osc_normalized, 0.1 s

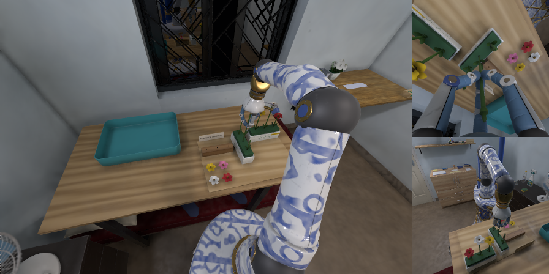R 567 11 204, -4 4 -100, -54 84 5, 1, tips 0 -8 146, 8 4 147, -7 4 147. Base. Camera 18 158 717, 66 6 -75, 9 -100 0

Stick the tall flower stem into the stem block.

[0.000, 0.000, -0.017, 0.000, 0.000, 0.000, 0.99, 0.000, 0.000, 0.000, 0.000, 0.000, 0.000, 0.000, 0.000, 0.000, 0.000, 0.000, 0.000]
